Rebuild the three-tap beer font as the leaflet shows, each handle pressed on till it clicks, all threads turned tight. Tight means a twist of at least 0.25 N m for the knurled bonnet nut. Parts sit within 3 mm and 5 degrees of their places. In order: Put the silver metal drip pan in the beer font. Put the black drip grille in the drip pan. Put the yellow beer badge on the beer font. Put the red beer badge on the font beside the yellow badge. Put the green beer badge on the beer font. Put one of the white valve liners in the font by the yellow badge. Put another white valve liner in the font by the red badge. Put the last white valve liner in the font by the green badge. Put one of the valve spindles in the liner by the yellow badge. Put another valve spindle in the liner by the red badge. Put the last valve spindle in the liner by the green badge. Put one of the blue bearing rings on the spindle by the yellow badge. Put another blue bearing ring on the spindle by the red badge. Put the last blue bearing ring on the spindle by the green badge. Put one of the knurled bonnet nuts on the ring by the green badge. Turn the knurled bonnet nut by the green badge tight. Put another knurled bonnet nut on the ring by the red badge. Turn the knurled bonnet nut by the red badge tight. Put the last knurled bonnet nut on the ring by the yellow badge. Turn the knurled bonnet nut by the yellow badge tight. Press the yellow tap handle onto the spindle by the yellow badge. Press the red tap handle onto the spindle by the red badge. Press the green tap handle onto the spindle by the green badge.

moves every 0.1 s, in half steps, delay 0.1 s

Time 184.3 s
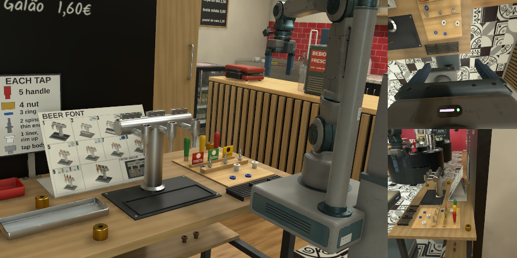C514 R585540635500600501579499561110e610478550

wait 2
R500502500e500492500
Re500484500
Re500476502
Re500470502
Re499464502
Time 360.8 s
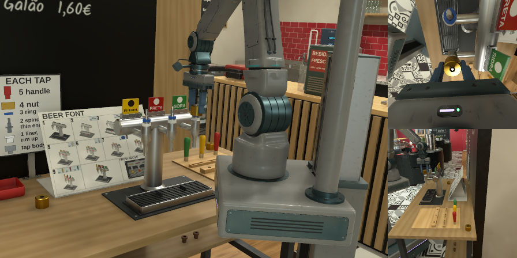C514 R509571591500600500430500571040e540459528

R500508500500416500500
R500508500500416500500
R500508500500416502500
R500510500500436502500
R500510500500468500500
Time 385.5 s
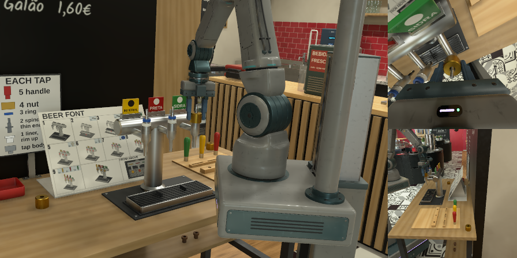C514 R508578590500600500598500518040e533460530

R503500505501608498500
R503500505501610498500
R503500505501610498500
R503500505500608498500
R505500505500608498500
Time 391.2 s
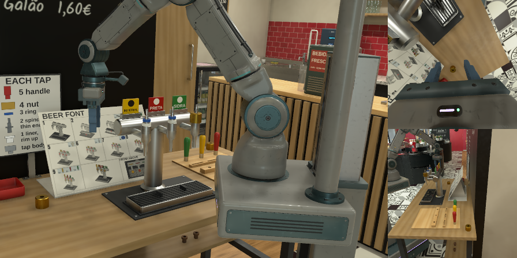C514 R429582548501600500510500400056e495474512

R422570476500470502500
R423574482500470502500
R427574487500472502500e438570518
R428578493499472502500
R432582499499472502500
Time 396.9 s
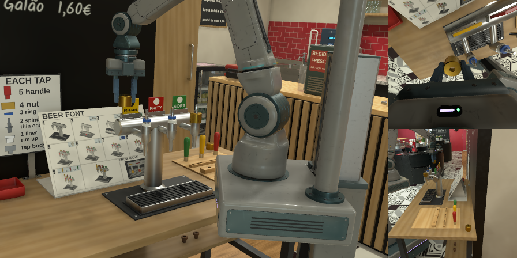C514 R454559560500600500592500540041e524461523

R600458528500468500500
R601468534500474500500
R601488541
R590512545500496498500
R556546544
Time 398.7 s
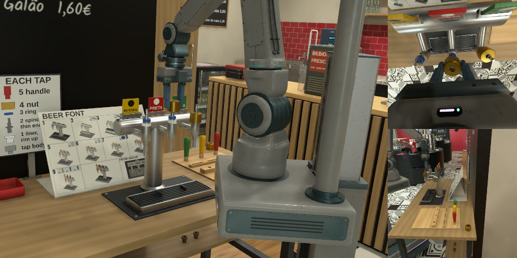C514 R489565575500600500575500566041e538458521

R499508504500412500500
R500508502500408500500
R500508500500406500500
R500510500500404500500
R500510500500404500500
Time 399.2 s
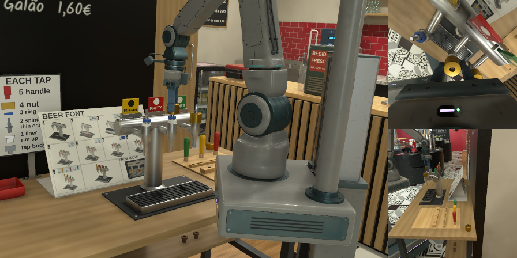C514 R489568576500600500505500600040e536458522

R500510500500406502500
R500508500500406502500
R500508500500406500500
R500508500500406500500
R500508500500406502500
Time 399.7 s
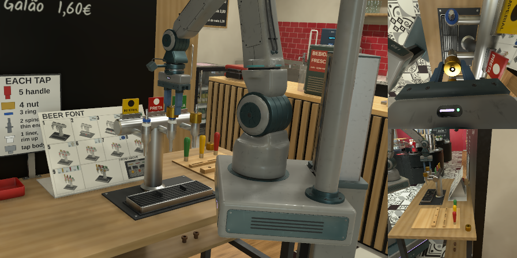C514 R489570576500600500425500567040e536459524

R500508500500406502500
R500510500500406500500
R500510500500406500500
R500508502500420500500
R502508500500456500500
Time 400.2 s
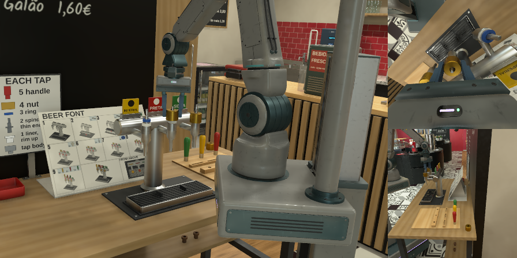C514 R488573576500600500401500485040e535459526

R500510500500486500500
R500510500
R500508500
hold
hold
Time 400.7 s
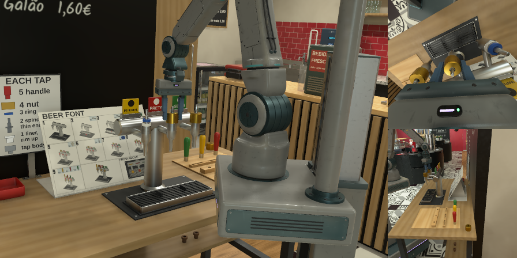C514 R489575576500600500406500466040e534460527

R500500500500500500500
hold
hold
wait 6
R500502500500550500500
R500504500500600498500
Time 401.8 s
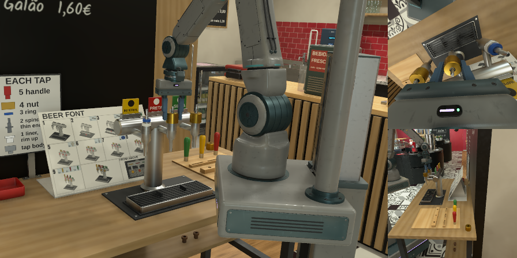C514 R489575576500600501406500466040e534459527

R500504502498620499500
R500506500498622500500
R500506500500622500500
R500506500500622498500
R498506500500622498500
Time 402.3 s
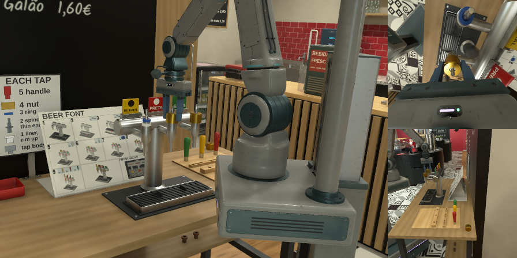C514 R489575576500600500422500563040e533459526

R498506500500622500500
R498506500500622500500
R499504502500622500500
R499504502500622502500
R500504502500622502500
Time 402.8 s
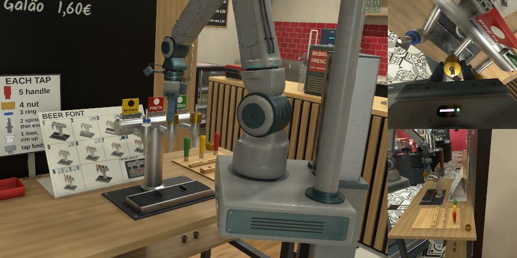C514 R489576576501600500523500597041e531460525

R500504502500622500500
R500504502500622500500
R500504502500622500500
R500504500500622498500
R500504500500622498500
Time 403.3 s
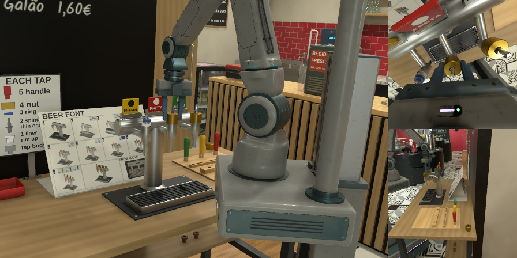C514 R489576576500600500598500522040e530460523

R500504500500622498500
R498504500500622498500
R498504500500622498500
R499504502500622498500
R499504502500622498500
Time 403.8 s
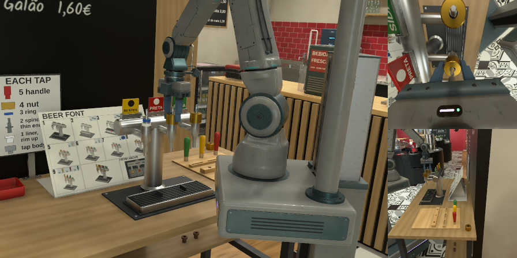C514 R489576576500600500561500421040e528460522

R499504502500622498500
R499504502500622498500
R499504502500622498500
R499504502500606498511
R499504502500522500500
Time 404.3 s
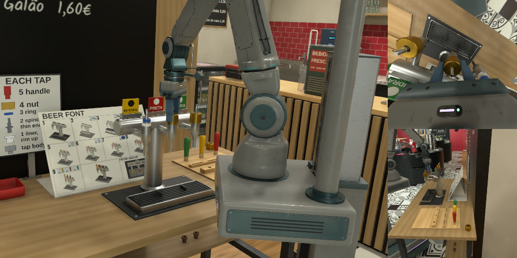C514 R489576575500600500456500410040e525460519

R499504502500432500500
R500500500500388500500
R500500500500380500500
R500500500498380500500
R500500500498380500500
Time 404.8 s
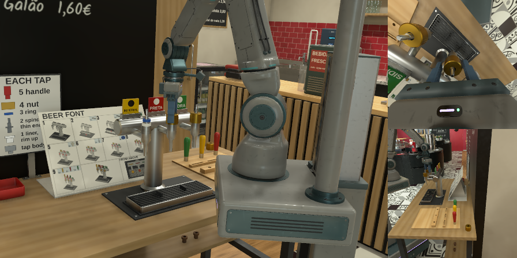C514 R489576576500600500502500400051e526460520

R500500500500380500500
R500500500500378500500
R500500500500378500500
R500498500499380502500
R500500500498380500500
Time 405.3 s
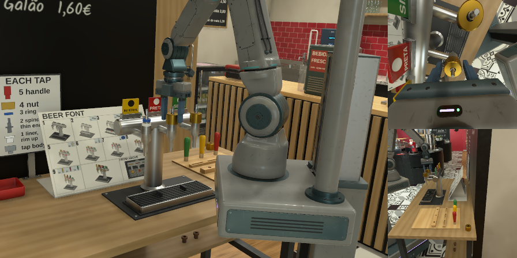C514 R489577576501600500591500459051e528460523

R500500500500380500500
R500500500500380500500
R502500500500380500500
R500500500500378500500
R500500500498378500500
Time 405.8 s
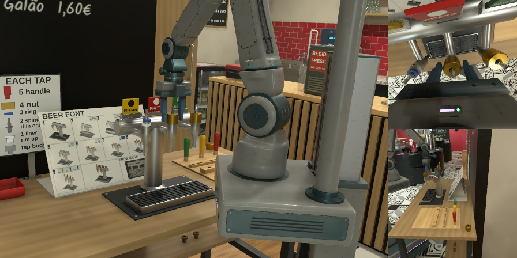C514 R489576576500600500577500564051e530460524

R500500500498380500500
R500500500500380502500
R500500500500380502500
R500500500500378500500
R500500500500378500500
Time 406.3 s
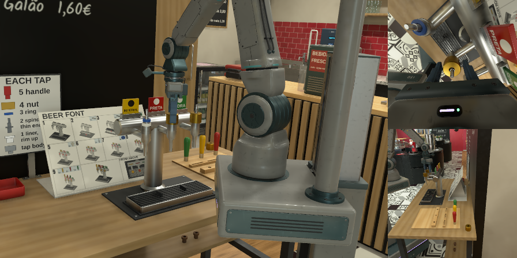C514 R489576576500600500475500597051e531460526

R500500500500380500500
R500500500500380500500
R500500500500380500500
R500500500499380502500
R500500500499388502500
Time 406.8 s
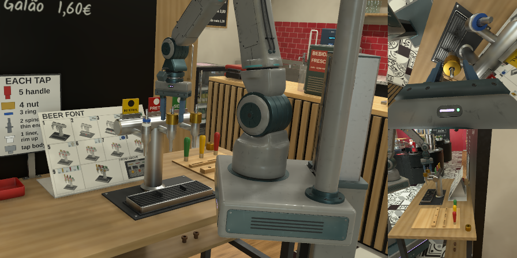C514 R489576576501600500402501519051e533460527

R500500500500428500500
R500500500
R500500500500496500500
hold
hold
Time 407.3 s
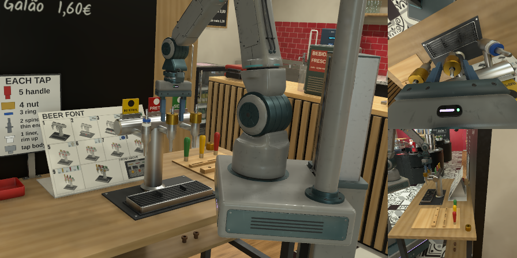C514 R489576576500600500406500465051e533460528

R500500500500550500475
R500500500500600500500
R500500500500620500500
R500500500500622498500
R500500500500622498500
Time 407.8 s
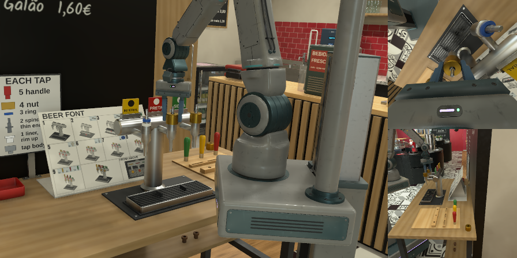C514 R489577576500600500403500523040e533460527

R498500500500620498500
R498500500500620498500
R498500500500622498500
R496500501500622498500
R496500501500620498500
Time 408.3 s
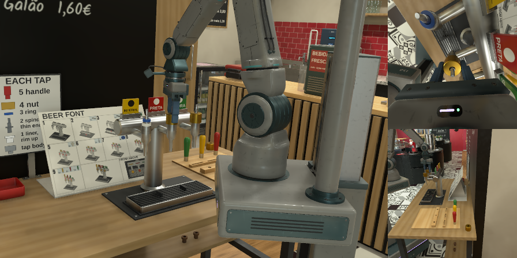C514 R489577576499600500479500598040e532460525

R497500503500620498500
R497500503500622498500
R497500503500622498500
R497500505500620500500
R497500505500620500500
